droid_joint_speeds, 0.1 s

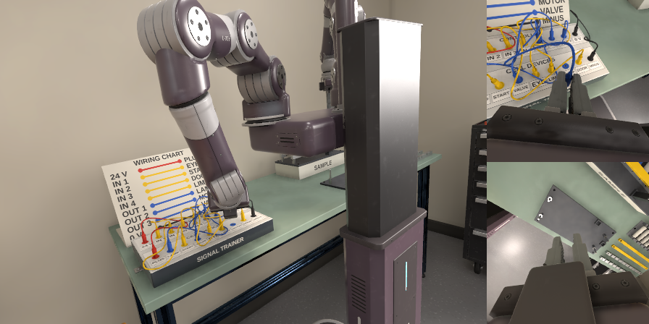R joints 42 4 21 113 0 41 -87, 299 -399 1180, 1 0 -100, 71 -71 1, 18. L joints 117 62 21 120 46 39 -20, 117 299 970, 72 -42 -55, -50 -86 -1, 11. Torso joints 872. Base. Camera -476 629 1240, 81 -54 -22, -57 -81 -12

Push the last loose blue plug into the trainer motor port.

[0.00, 0.00, 0.00, 0.00, 0.00, 0.00, 0.00, 0.81, -0.16, 0.07, 0.19, -0.05, 0.41, -0.09, -0.33, 1.00, 0.000, 0.000, 0.000, 0.00]
